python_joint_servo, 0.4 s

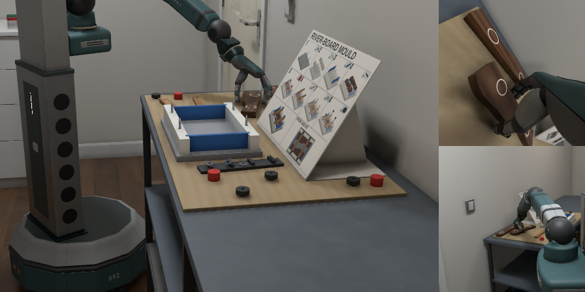R joints 76 67 52 17 -36, 246 -767 897, -30 -28 -91, 68 -74 0, 66, tips 15 6 125, 21 87 125, 4 88 125. Torso joints 655. Base. Camera -1005 -2162 1405, 59 73 -34, 78 -62 2
arm.servo_j([1.323, 1.175, 0.910, 0.299, -0.635])
arm.gripper.move(0.066)
arm.move_thumb(0.015, 0.006, 0.125)
arm.move_index(0.021, 0.087, 0.125)
arm.move_middle(0.004, 0.088, 0.125)
torso.move(0.655)
base.move(0.000, 0.000, 0.000)

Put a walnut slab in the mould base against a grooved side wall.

arm.gripper.move(0.054)
arm.move_thumb(0.015, 0.012, 0.125)
arm.move_index(0.021, 0.079, 0.125)
arm.move_middle(0.004, 0.079, 0.125)
